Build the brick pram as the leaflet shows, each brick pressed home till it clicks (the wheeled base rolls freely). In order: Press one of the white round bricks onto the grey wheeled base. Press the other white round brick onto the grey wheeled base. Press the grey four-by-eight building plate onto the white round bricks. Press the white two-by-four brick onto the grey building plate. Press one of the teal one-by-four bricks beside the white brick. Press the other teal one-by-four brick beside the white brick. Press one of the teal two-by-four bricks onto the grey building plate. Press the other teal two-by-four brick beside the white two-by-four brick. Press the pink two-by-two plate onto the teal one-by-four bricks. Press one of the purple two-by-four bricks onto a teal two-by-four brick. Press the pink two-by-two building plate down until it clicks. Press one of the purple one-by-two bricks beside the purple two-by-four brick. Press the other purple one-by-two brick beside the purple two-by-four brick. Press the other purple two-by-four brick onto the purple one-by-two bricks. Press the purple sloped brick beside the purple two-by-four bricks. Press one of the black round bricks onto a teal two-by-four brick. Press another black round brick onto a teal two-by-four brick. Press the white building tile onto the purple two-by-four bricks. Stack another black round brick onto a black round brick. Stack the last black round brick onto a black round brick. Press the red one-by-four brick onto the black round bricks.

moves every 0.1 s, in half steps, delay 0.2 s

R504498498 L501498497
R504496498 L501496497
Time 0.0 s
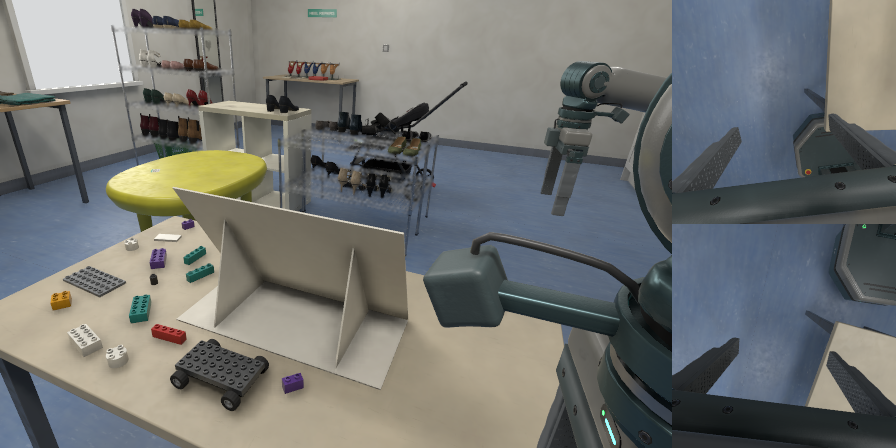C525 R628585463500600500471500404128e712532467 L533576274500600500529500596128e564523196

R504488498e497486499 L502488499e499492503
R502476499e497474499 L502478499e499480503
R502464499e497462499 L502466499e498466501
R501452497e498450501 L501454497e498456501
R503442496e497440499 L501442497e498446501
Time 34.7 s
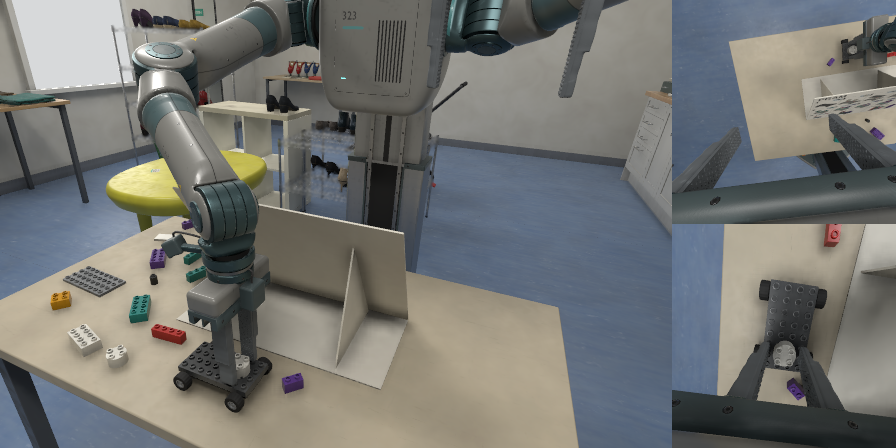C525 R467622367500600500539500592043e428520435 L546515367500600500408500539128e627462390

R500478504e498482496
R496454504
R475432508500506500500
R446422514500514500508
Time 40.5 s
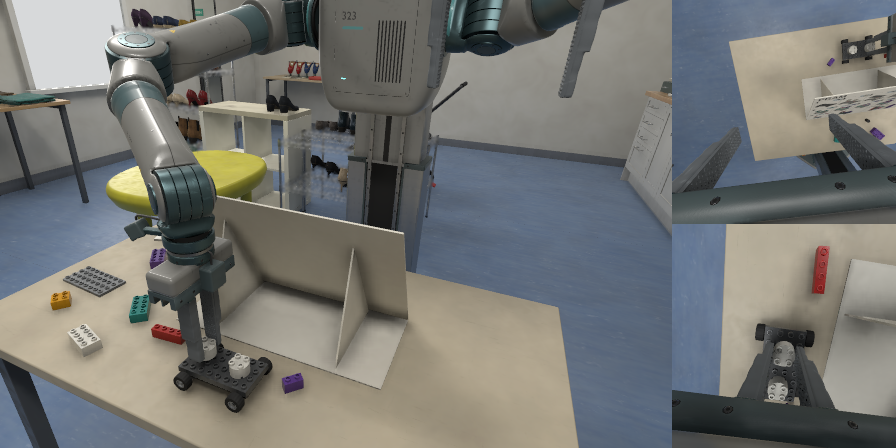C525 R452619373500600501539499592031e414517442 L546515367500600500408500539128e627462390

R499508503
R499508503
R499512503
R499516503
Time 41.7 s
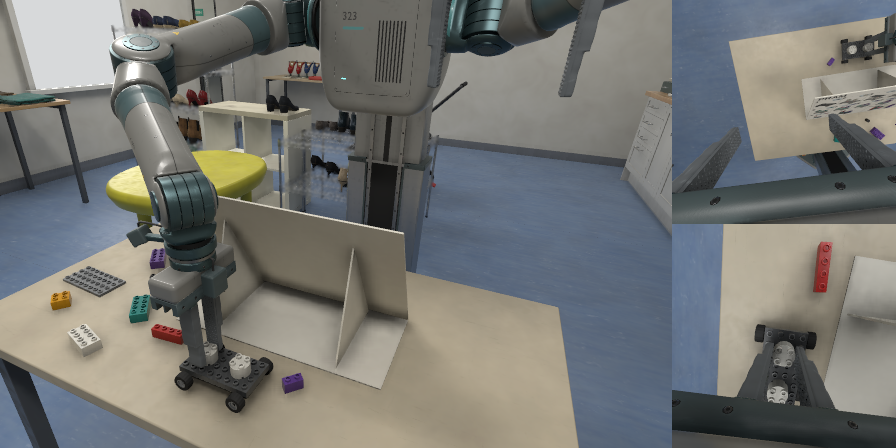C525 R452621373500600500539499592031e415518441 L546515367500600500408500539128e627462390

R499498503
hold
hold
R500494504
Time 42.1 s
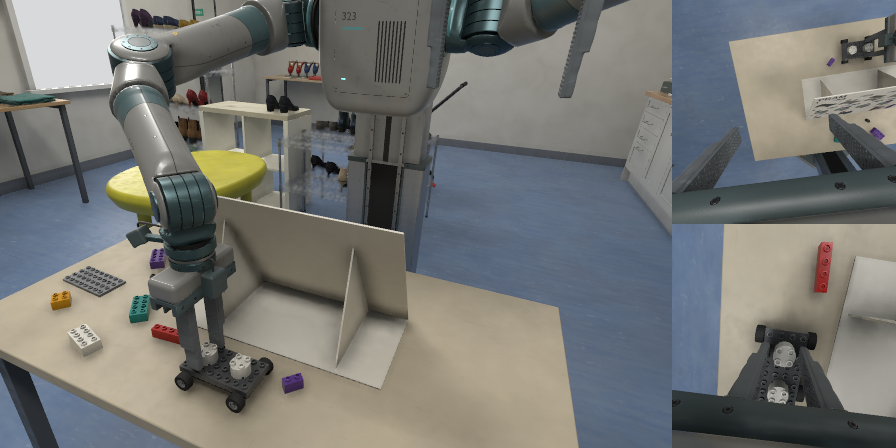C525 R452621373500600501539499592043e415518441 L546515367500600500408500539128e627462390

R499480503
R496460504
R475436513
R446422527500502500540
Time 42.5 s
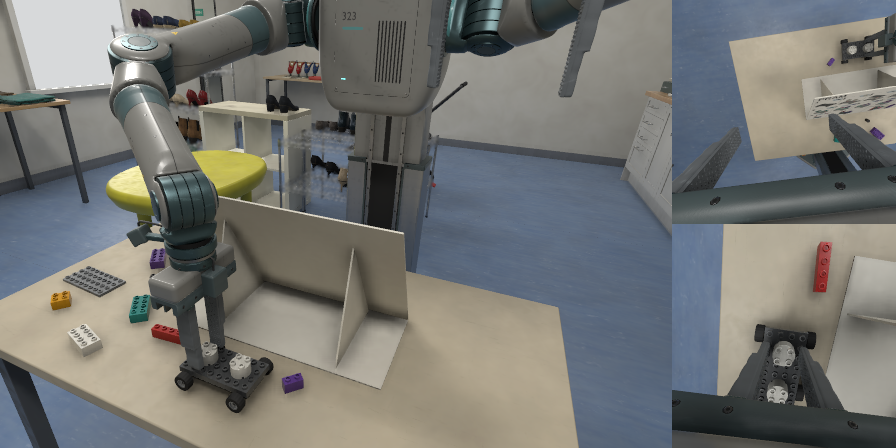C525 R452621373500600501539499592043e415517441 L546515367500600500408500539128e627462390

R412438543e425454547
R387466555e417470562
R371492563500502500500e418484568
R365506566e420494577
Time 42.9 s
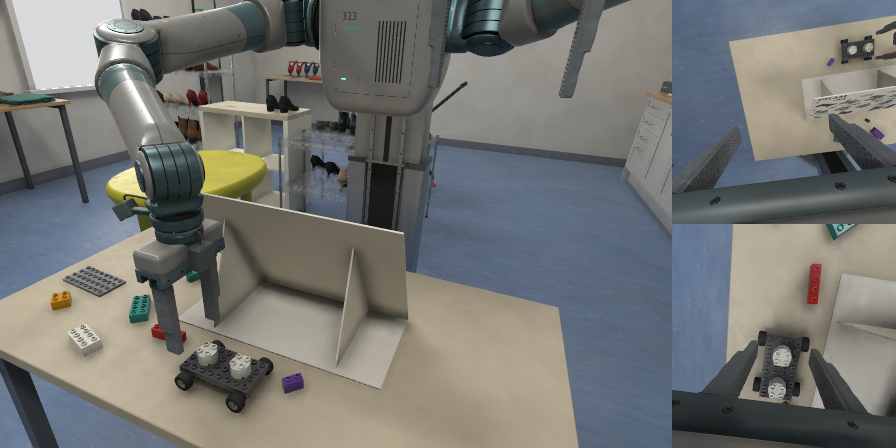C525 R446610376500600500539500592083e407510445 L546515367500600500408500539128e627462390

R364508567500504500500e426498576
R364510569e432500577
R369510578500504500500
R374510584
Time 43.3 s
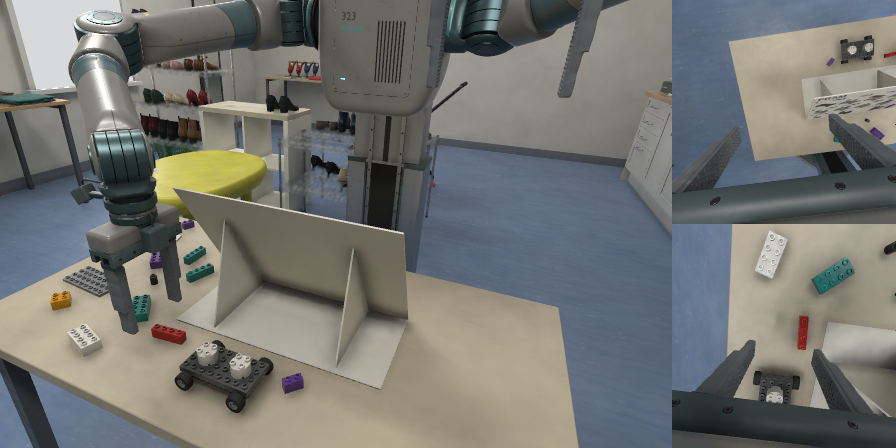C525 R425610386500600500540500592083e393508457 L546515367500600500408500539128e627462390

R382510594500504500500
R387510600e441494595
R392510606501504502500
R397510611
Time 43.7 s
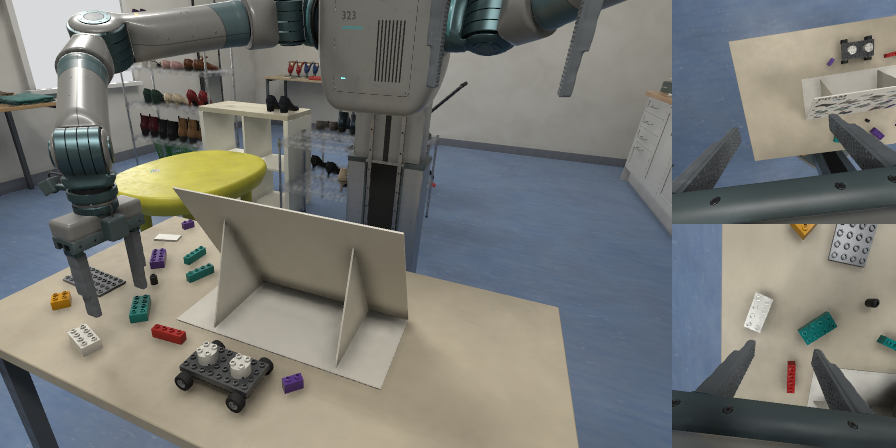C525 R407612396500600500542500591083e382507472 L546515367500600500408500539128e627462390

R401510615
R405510618500502500500
R407510621500504500500e464496610
R409514618e471494602
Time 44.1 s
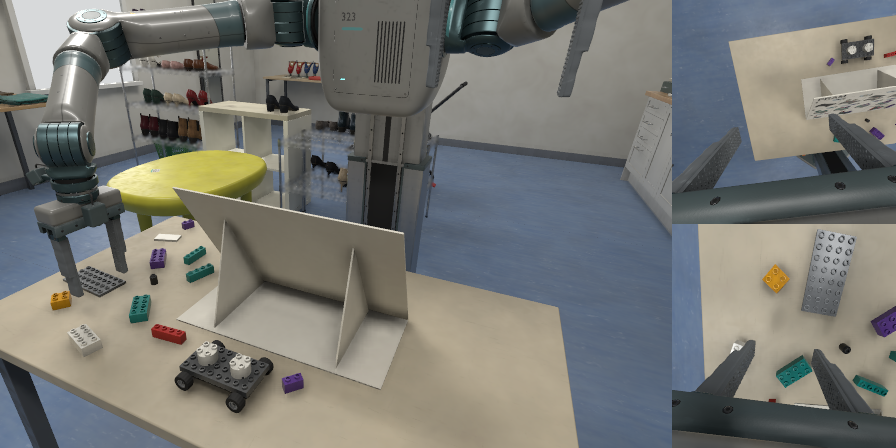C525 R388614414500600500543500590083e373506489 L546515367500600500408500539128e627462390

R423530600
R441546577500502500500
R465540547
R483524524
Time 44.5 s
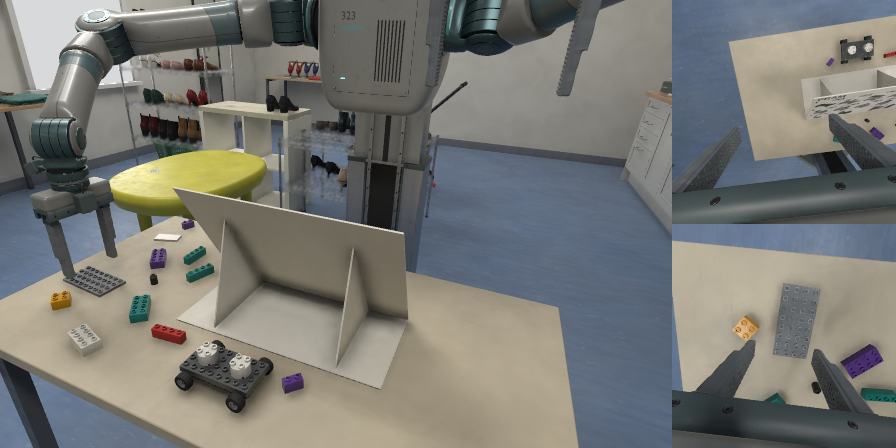C525 R373616433500600500545500589083e368505506 L546515368500600500408500539128e627462390

hold
hold
hold
hold
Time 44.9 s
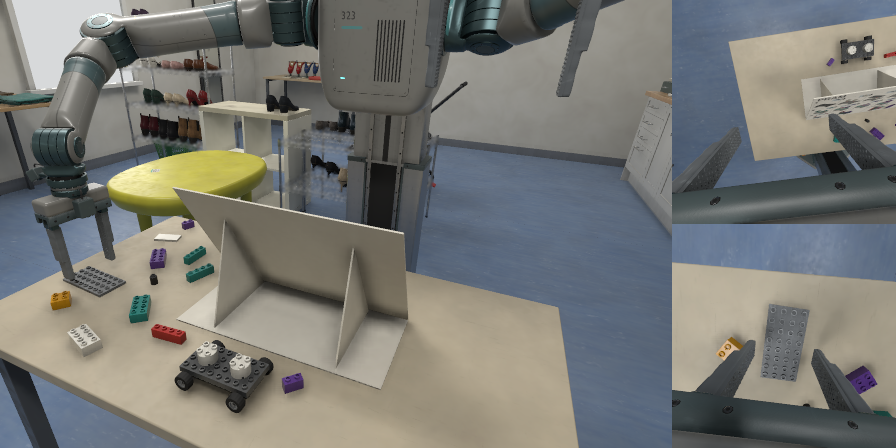C525 R369622438500600500545500589083e367507510 L546515367500600500408500539128e627462390

hold
R502498499
R504498498
hold
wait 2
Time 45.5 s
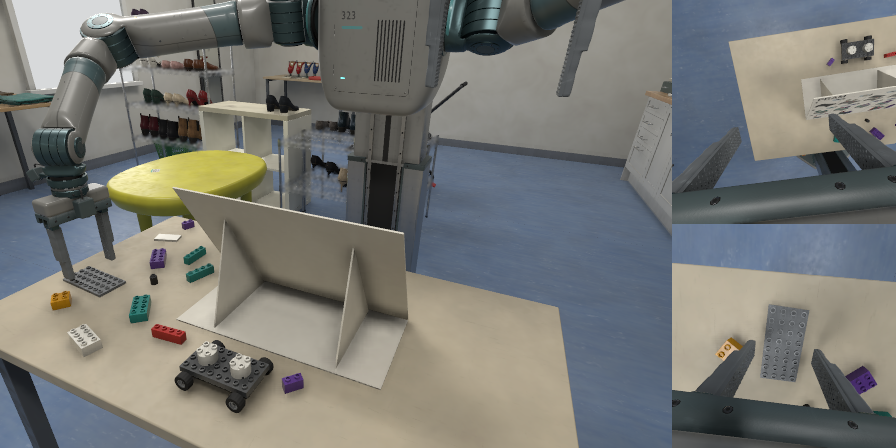C525 R369622438500600500546500589083e367507510 L546515367500600500408500539128e627462390

hold
R501512502
R501528502
R501542502
R500546500
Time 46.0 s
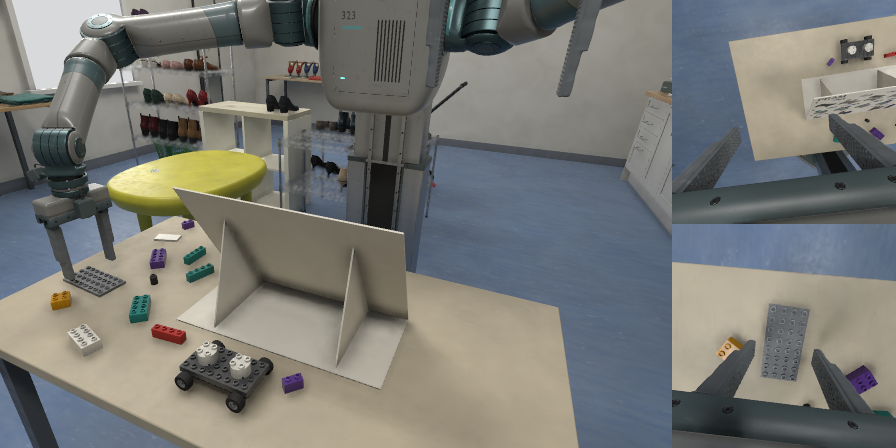C525 R369622438500600500546500589083e367508510 L546515367500600500408500539128e627462390

R502534499500500500500
R501522502
hold
hold
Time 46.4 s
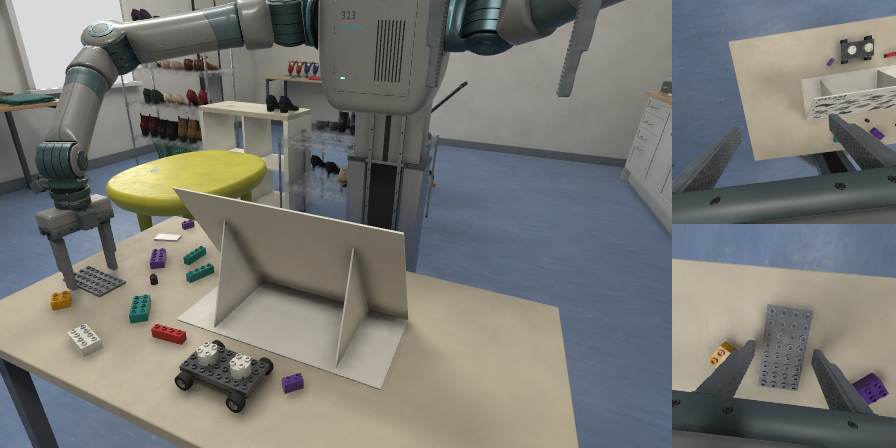C525 R369628438500600500546500589083e368511507 L546515367500600500408500539128e627462390

hold
R501498502500500500464
hold
hold
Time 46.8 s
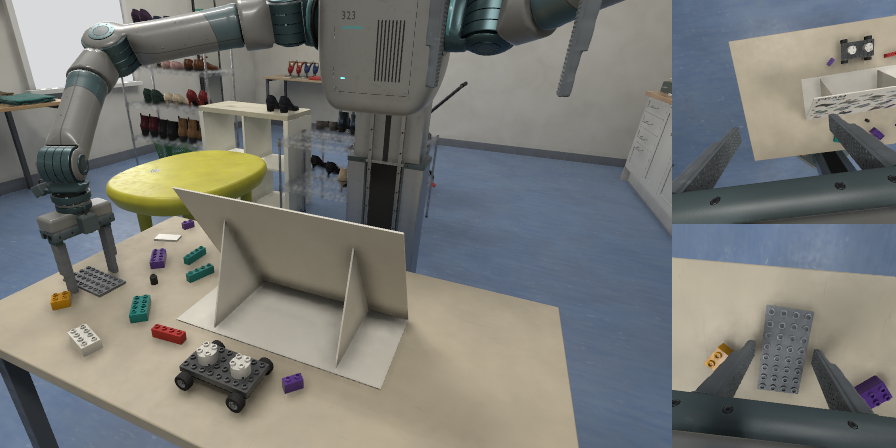C525 R369630438500600500546500589083e369512507 L546515367500600500408500539128e627462390

hold
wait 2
R505454497e495476503
R512414489e491456505
R535396462
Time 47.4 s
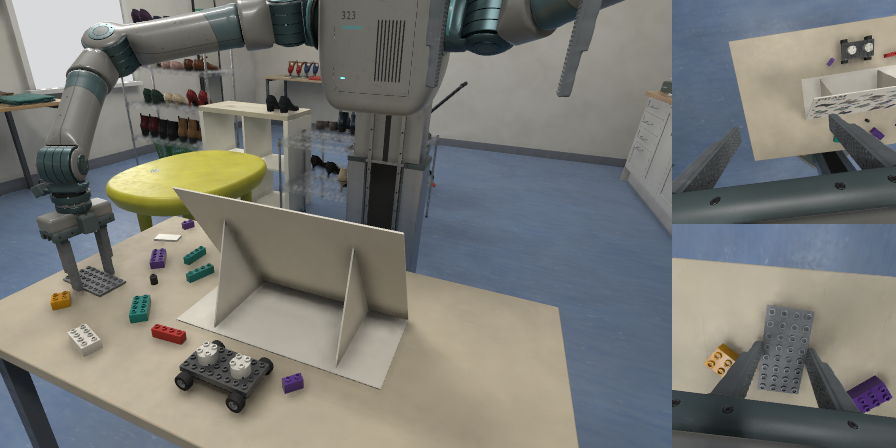C525 R369630438500600500546500589063e369512507 L546515367500600500408500539128e627462390

R560412438
R584444413500498500500
R596468397
R601482390500496500500e537506383
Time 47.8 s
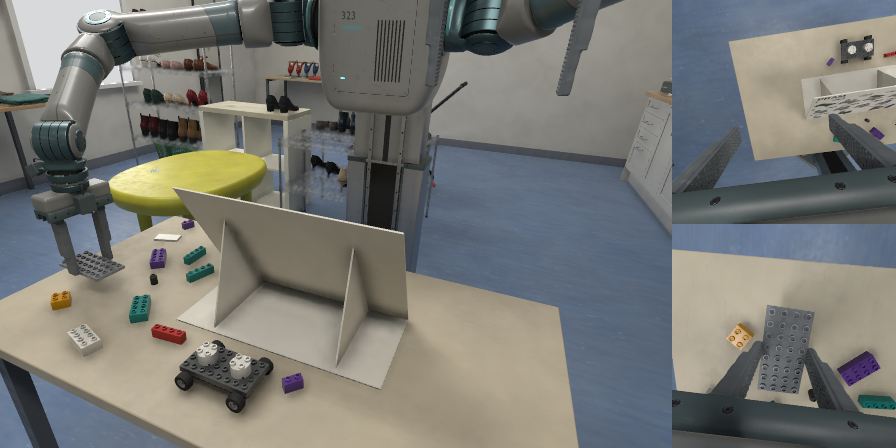C525 R374616432500600500546500589063e368506507 L546515368500600500408500539128e627462390

R603488389
R602488392
R604488396500498500500
R607488396e562512388
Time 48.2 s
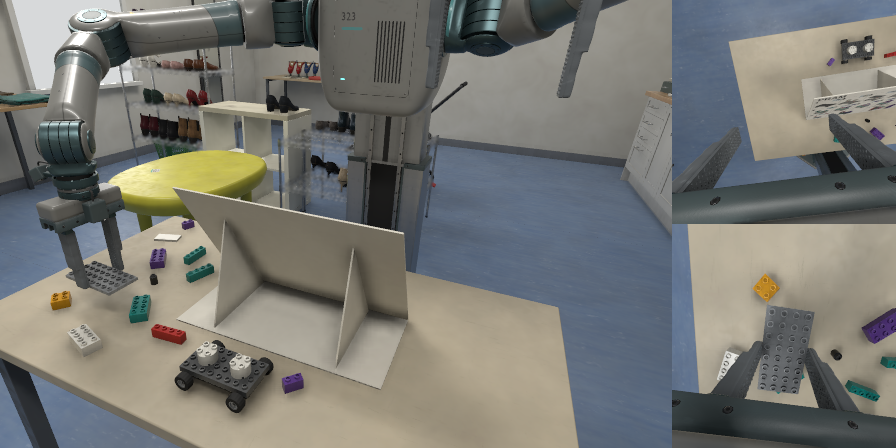C525 R390614415500600500544500590063e372506491 L546515367500600500408500539128e627462390

R611490401498496501500e566508390
R617490407e571506392
R622490413
R627488422
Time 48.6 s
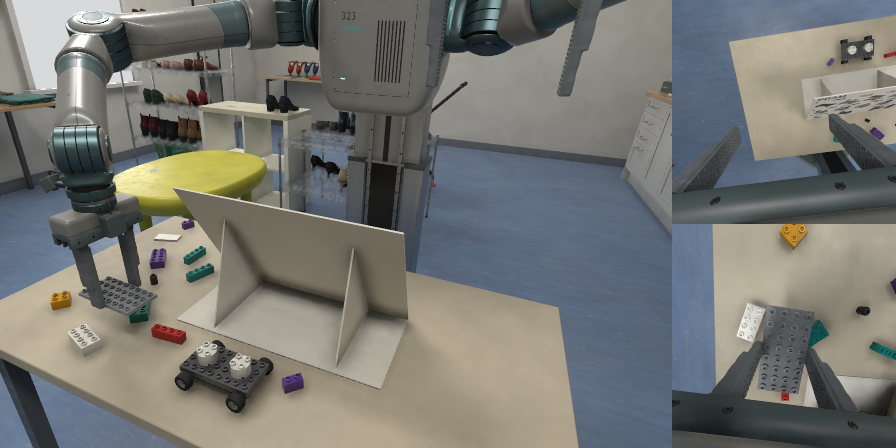C525 R407612398500600500543500590063e381507473 L546515367500600500408500539128e627462390

R629488428500498500500
R632490433499496498500e584510413
R636490436
R636490440
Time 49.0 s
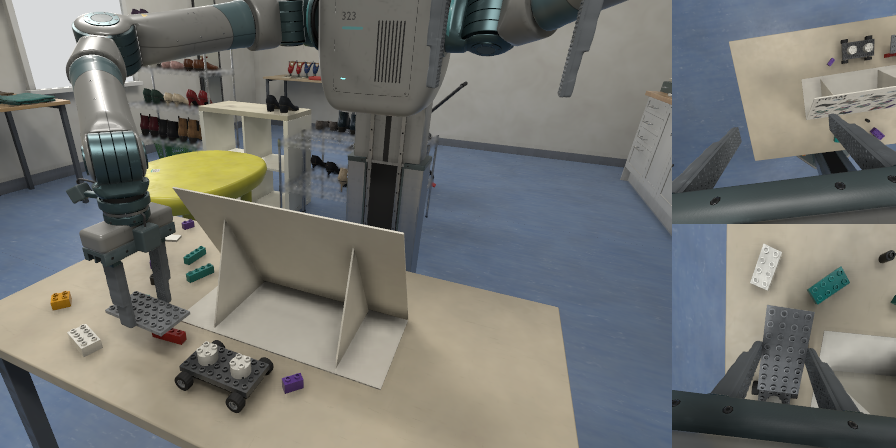C525 R424611387500600500542500591063e392508458 L546515367500600500408500539128e627462390

R636488440498498501500
R637488442e605512424
R632492442498496501500e612512425
R614512451e607522437
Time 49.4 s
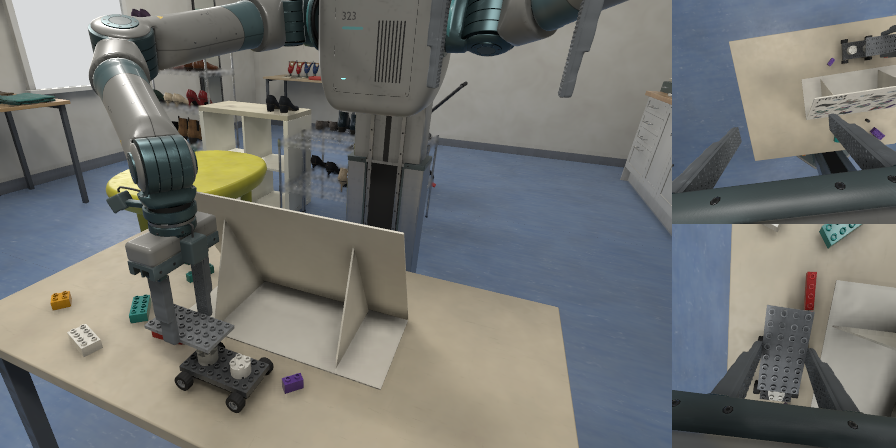C525 R448609376500600500541500591063e406510446 L546515367500600500408500539128e627462390

R588530462
R553538480
R525530492
R506516499
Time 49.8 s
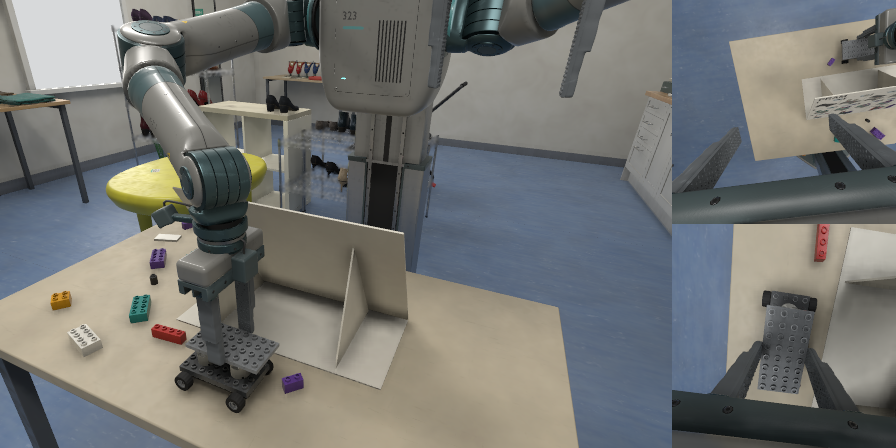C525 R466612368500600500539500592063e422512436 L546515367500600500408500539128e627462390

hold
hold
R501498502
hold
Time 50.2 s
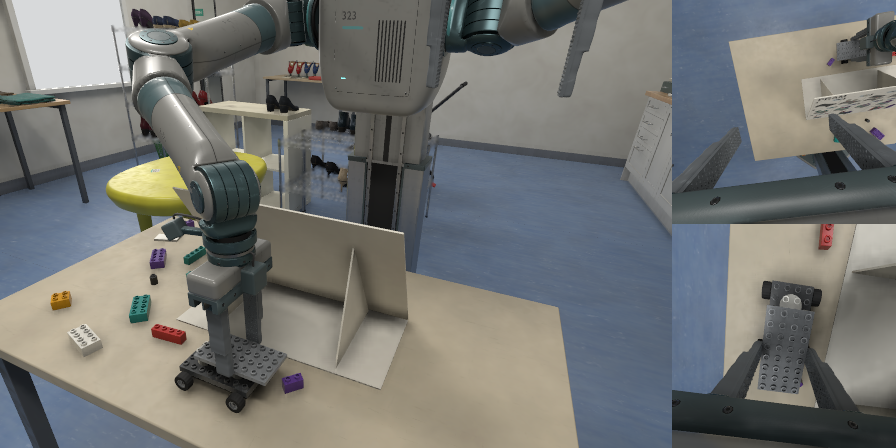C525 R468615367500600500539500592063e426515435 L546515367500600500408500539128e627462390

hold
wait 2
R496498504
hold
hold
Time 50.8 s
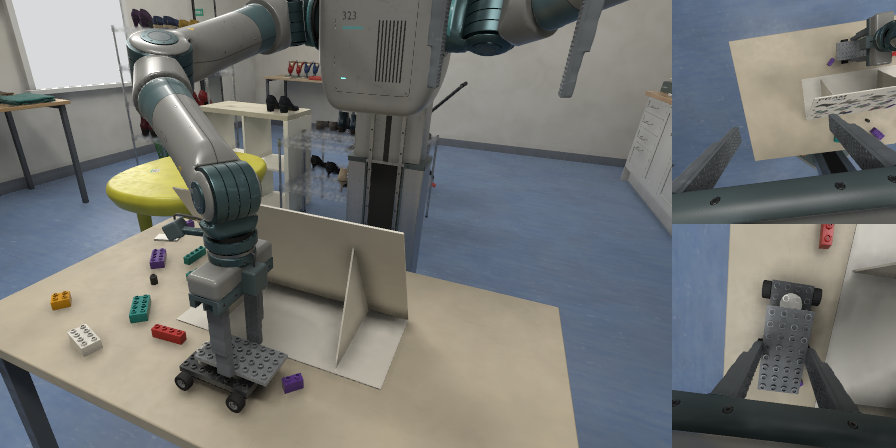C525 R468615367500600500539500592063e426515435 L546515367500600500408500539128e627462390

hold
hold
R473496514
R449494524
R444494526
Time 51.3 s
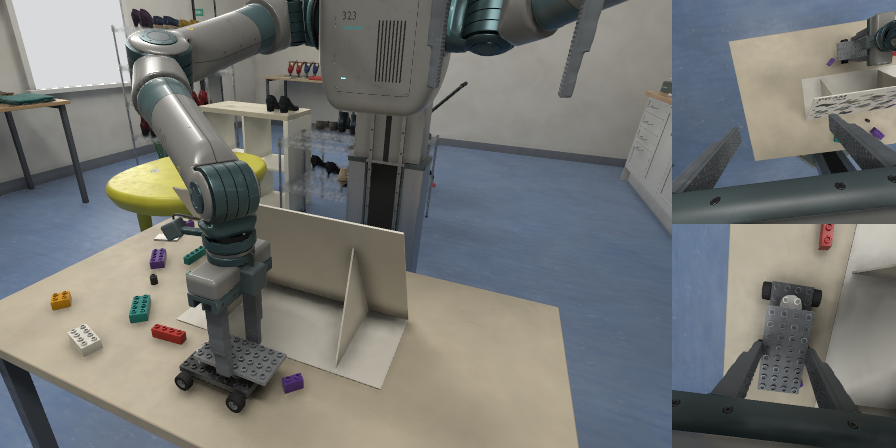C525 R467615367500600500539500592063e426515435 L546515367500600500408500539128e627462390

R459498521502500499500
hold
R494500505
hold
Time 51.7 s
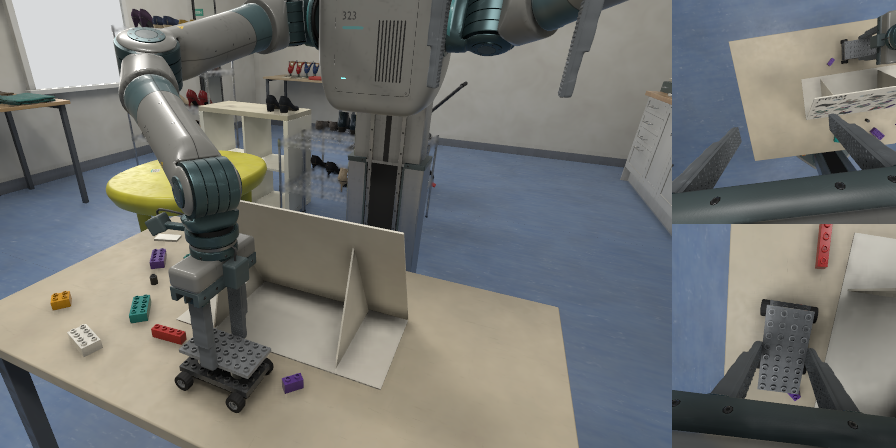C525 R461615369500600499539501592063e419515438 L546515367500600500408500539128e627462390

hold
hold
hold
R499500503
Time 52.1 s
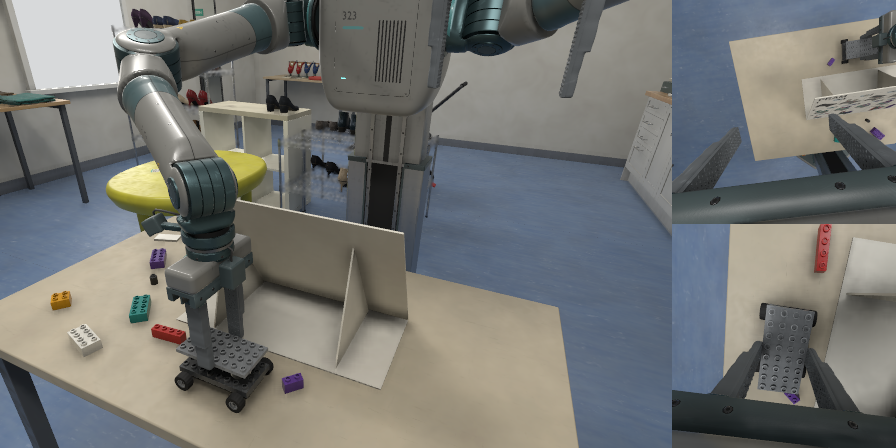C525 R460615370500600500539500592063e419515438 L546515367500600500408500539128e627462390

R499504503497500499500
L499498503
R499504503
R499502503
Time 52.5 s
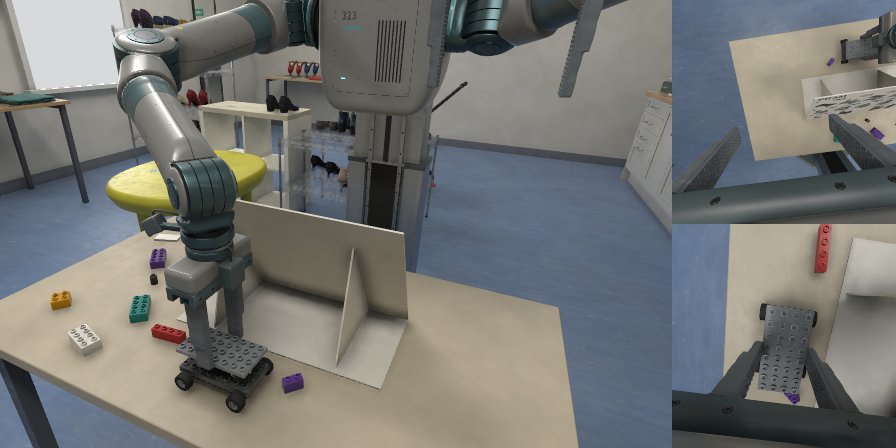C525 R459615370500600500539500592063e419515438 L546515367500600500408500539128e627462390

R499502503
R499502503
R499502503
R499506503
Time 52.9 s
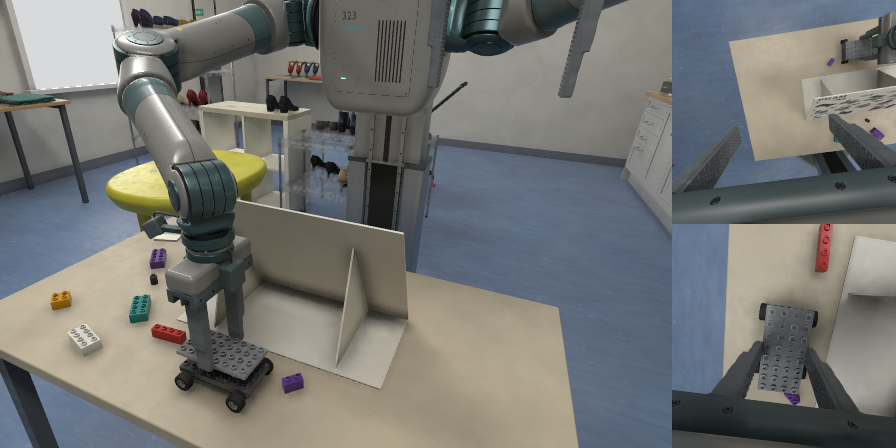C525 R460616370500600499539500592063e419516439 L546515367500600500408500539128e627462390

R499510503
R499512503
R499518503
R499522503
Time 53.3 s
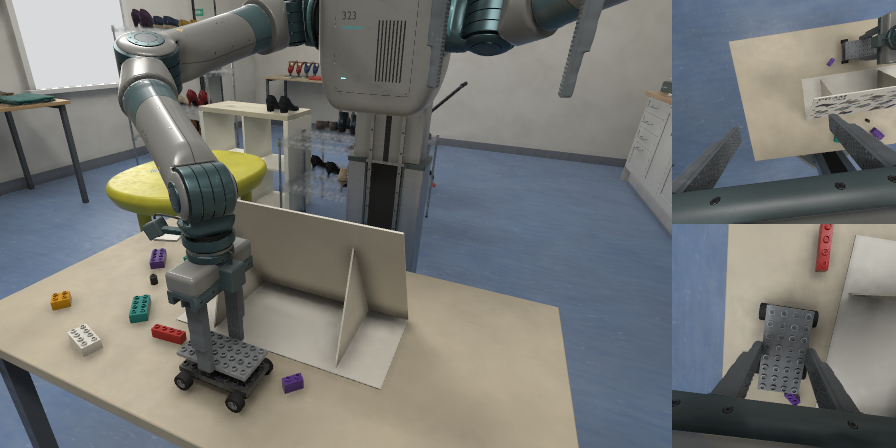C525 R460617370500600499539500592063e419516439 L546515367500600500408500539128e627462390

R499526503
R497526504
hold
hold
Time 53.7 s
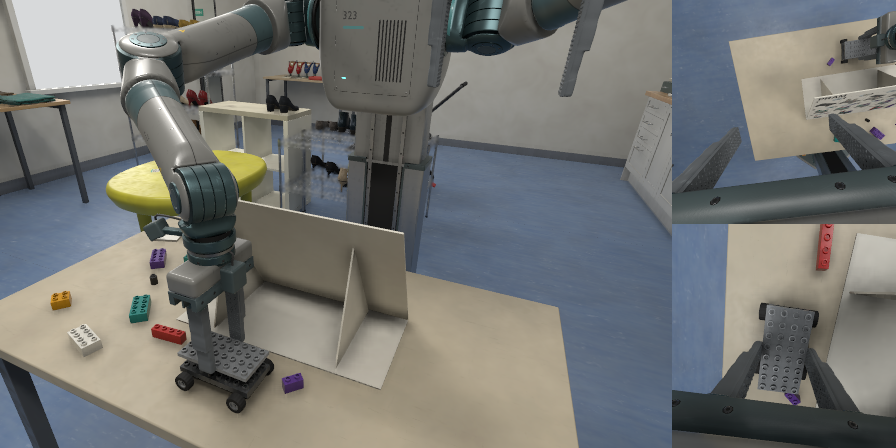C525 R460617370500600499539501592063e420517438 L546515368500600500408500539128e627462389

hold
hold
hold
hold
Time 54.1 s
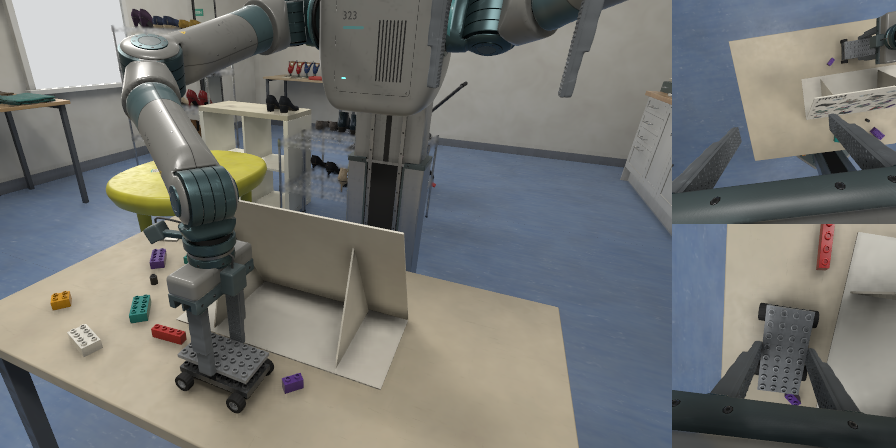C525 R460618370500600499539500592064e420517438 L546515367500600500408500539128e627462389

hold
hold
R497504504e506498495
R499494503
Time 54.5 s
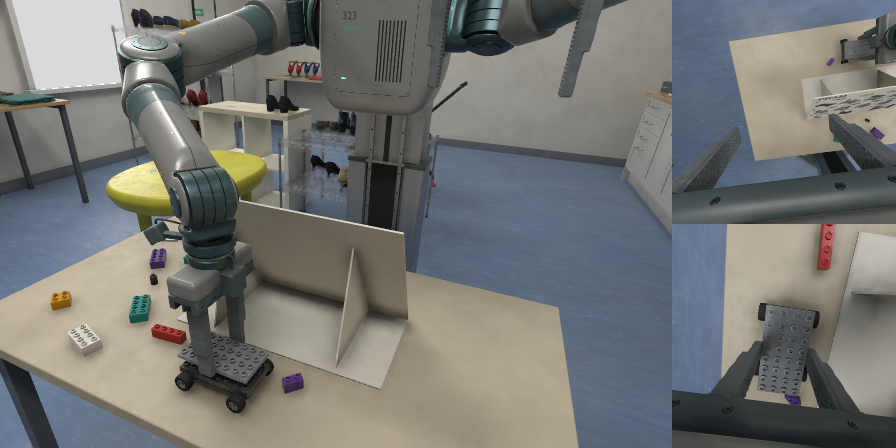C525 R460618370500600499539500592064e420518438 L546515367500600500408500539128e627462389

R499492503
R501492502500500500511
hold
hold
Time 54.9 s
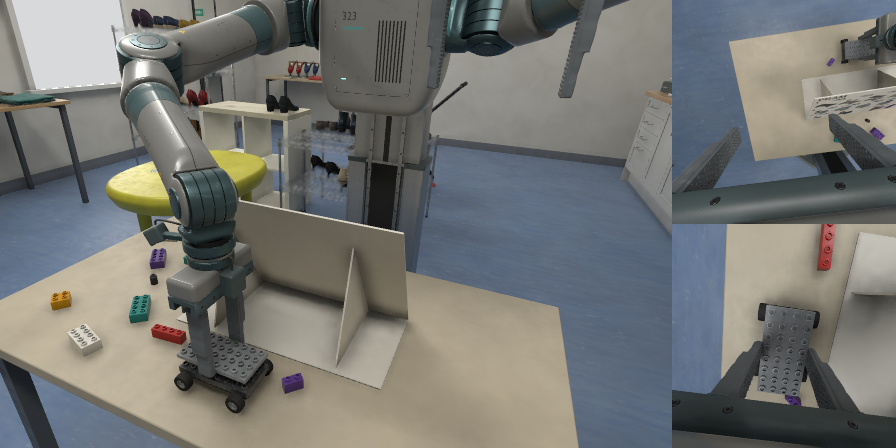C525 R460619370500600499539500592063e420517438 L546515367500600500408500539128e627462390

R500496504
R499496503
R499486503
R495472503
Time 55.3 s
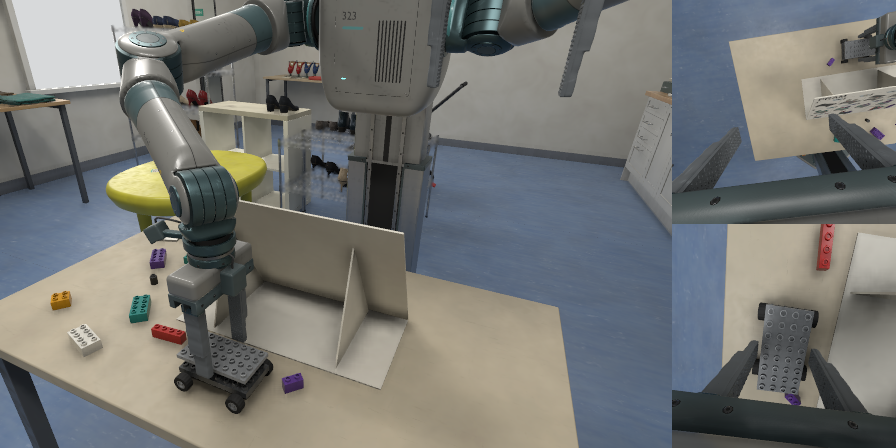C525 R460618370500600500539500592074e420516438 L546515367500600500408500539128e627462390

R473448509500504500500
R445432519500506500500
R408446531500512500500
R380474538500514500476e422480551
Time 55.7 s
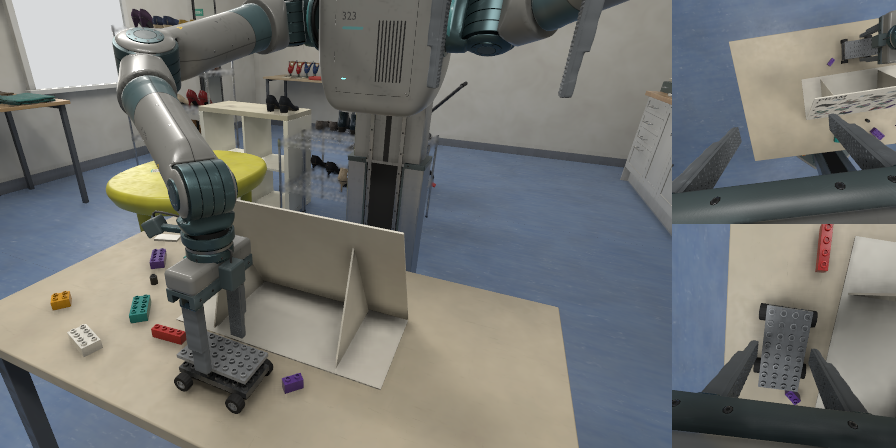C525 R459616370500600500539500592074e419514438 L546515367500600500408500539128e627462390

R364502542500516500500e426494553
R360516542502516499500e430502560
R358518543502518499500e437508557
R359520545500518500500e439510560
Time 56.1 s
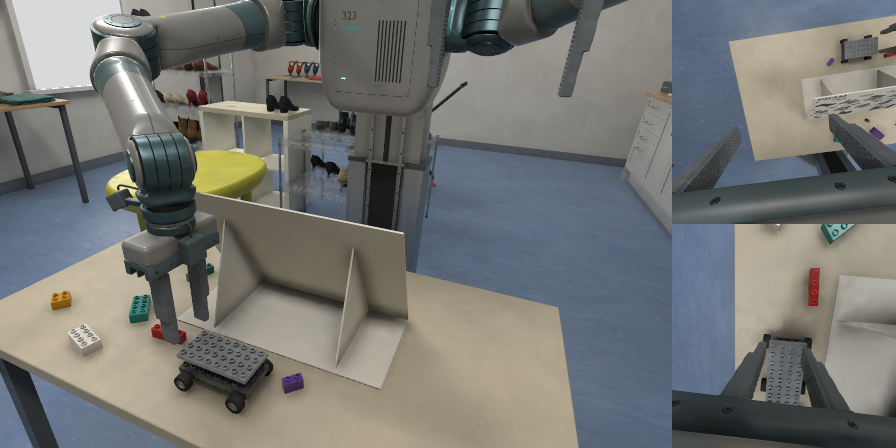C525 R443609375500600499546501589050e406509446 L546515367500600500408500539128e627462390

R359520545500518500500e446510557
R359520545500518500500
R357520546500518500500
R361522544501516502500
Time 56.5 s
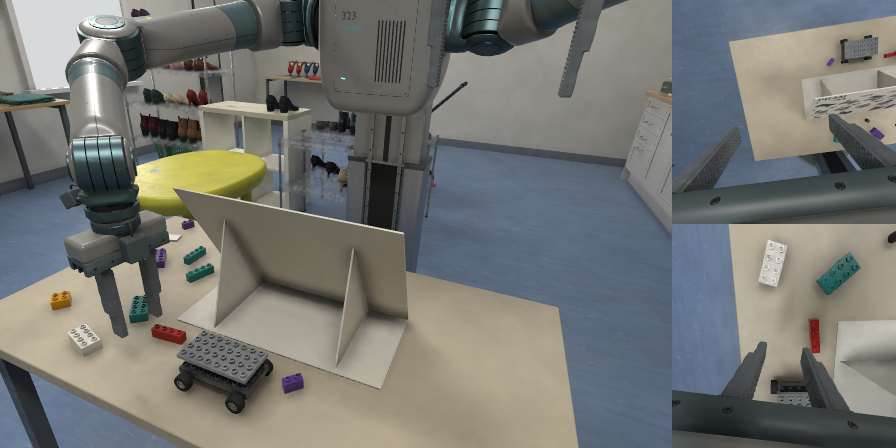C525 R421612381500600500554500584050e395510456 L546515367500600500408500539128e627462390

R382538537501514502500
R412550529501510502500
R448546517
R473526509498504501500
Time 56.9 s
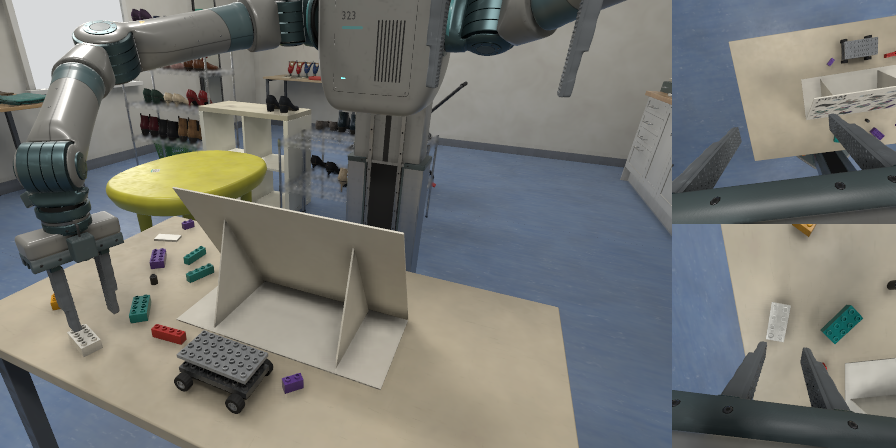C525 R399616387500600500562500579050e388512464 L546515367500600500408500539128e627462390

hold
R499500503
hold
hold
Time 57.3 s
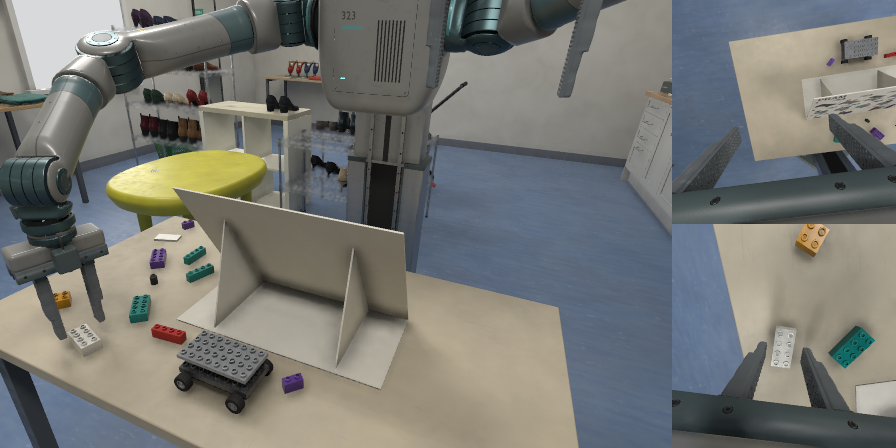C525 R392622389500600500564500577050e388516466 L546515367500600500408500539128e627462390

R501498502
hold
R503498501
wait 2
R502524499e517514485
